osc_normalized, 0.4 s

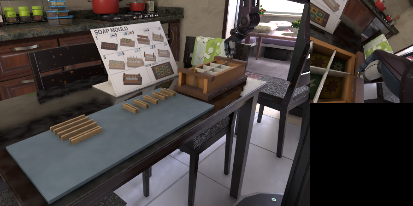R 28 -545 876, 0 1 -100, 7 -100 -1, 3, tips 6 30 105, 15 38 103, 3 53 106, -10 53 103, -23 44 92. Base. Camera 719 471 1166, -27 -87 -42, -96 30 -1

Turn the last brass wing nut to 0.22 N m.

[0.001, -0.016, 0.004, -0.006, -0.001, -0.351, 1.00, 0.025, 0.008, -0.006, 0.005, 0.027, 0.017, 0.000, 0.000, 0.000, 0.000, 0.000, 0.000, 0.000, 0.000, 0.000, 0.000, 0.000, 0.000]
